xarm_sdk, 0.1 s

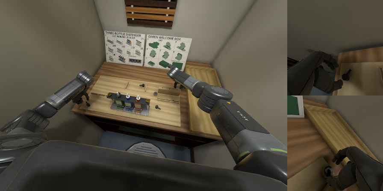R 627 -206 62, 2 -1 -100, 37 -93 2, 43, tips 15 18 124, 23 76 126, 7 76 126, -10 40 66, -21 39 59. L 368 501 89, 0 0 -100, 50 -87 0, 36, tips 16 -22 124, 24 -73 126, 7 -72 126, -10 -41 66, -22 -39 59. Base. Camera 65 13 689, 56 8 -82, 15 -99 0
right.set_servo_cartesian([627.2, -205.6, 61.8, 179.1, -1.2, 22.0])
right.set_gripper_position(381)
right.move_thumb(15.0, 17.8, 124.3)
right.move_index(23.5, 75.8, 125.8)
right.move_middle(6.5, 75.9, 125.5)
right.move_ring(-9.6, 40.4, 65.6)
right.move_little(-21.4, 38.7, 59.2)
left.set_servo_cartesian([367.8, 501.4, 89.5, 180.0, 0.2, 29.8])
left.set_gripper_position(316)
left.move_thumb(15.6, -21.5, 124.3)
left.move_index(23.9, -72.5, 125.6)
left.move_middle(6.5, -72.0, 125.6)
left.move_ring(-9.5, -40.8, 66.2)
left.move_little(-21.5, -39.3, 59.2)
base.move(0.0, 0.0, 0.0)

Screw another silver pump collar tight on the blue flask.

right.set_servo_cartesian([627.3, -205.0, 55.7, 179.1, -1.2, 22.0])
right.set_gripper_position(382)
right.move_thumb(15.1, 17.6, 124.3)
right.move_ring(-9.6, 40.4, 65.7)
right.move_little(-20.8, 38.6, 59.0)
left.set_servo_cartesian([367.7, 502.1, 90.0, 180.0, 0.2, 29.8])
left.move_thumb(15.4, -21.3, 124.3)
left.move_index(24.2, -72.4, 125.6)
left.move_ring(-9.5, -40.8, 66.4)
left.move_little(-21.4, -39.3, 59.2)
base.move(0.0, -0.2, 0.0)
